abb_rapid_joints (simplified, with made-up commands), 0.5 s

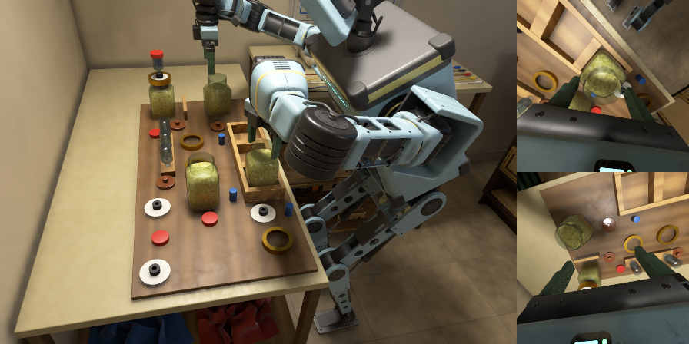R joints 124 52 -65 106 100 -115 57, 475 -286 241, 0 0 -100, 1 100 0, 110. L joints 139 26 -94 121 -73 86 -57, 378 66 160, 0 0 -100, -49 87 0, 81. Torso joints 356. Base. Camera 595 833 735, -20 -74 -64, -97 22 5
T_ROB_R: MoveAbsJ [123.8,52.4,-65.2,105.8,100.1,-115.3,56.9], v10, fine, tool0;
T_ROB_R: g_MoveTo 110.0;
T_ROB_L: MoveAbsJ [139.4,26.4,-93.7,121.5,-73.5,85.6,-56.9], v10, fine, tool0;
T_ROB_L: g_MoveTo 81.3;
Set_torso [355.7];
Set_base [0.0,0.0,0.0];

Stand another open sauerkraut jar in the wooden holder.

T_ROB_L: MoveAbsJ [139.8,26.4,-93.2,106.4,-72.3,90.5,-70.6], v200, fine, tool0;
T_ROB_L: g_MoveTo 84.3;
Set_base [-0.1,0.1,0.0];
